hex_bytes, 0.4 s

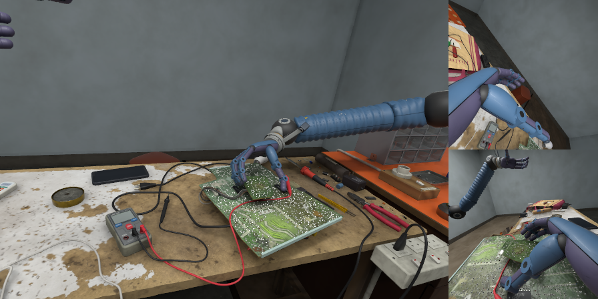R 131 306 553, 2 55 -84, -96 -22 -17, 103, tips 13 -19 137, 23 99 142, 6 99 142, -10 100 138. L -244 -21 343, 44 8 89, 88 -25 -41, 116, tips 15 27 139, 23 -111 142, 6 -111 142, -11 -111 137. Camera 1152, 4 37 93, 100 -10 0

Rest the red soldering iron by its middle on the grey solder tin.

9CF8716BD8327157B915F82283382C8018148038008128037FF8118018008007FF800800800000800800800800800800800800800800800800
